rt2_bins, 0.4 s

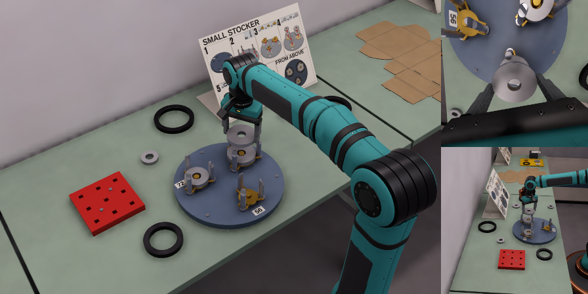R 589 130 933, 0 -1 -100, 63 77 0, 87. Camera -428 429 1899, 70 -16 -69, -24 -97 -2

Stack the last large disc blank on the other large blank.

0 128 128 110 128 128 128 76
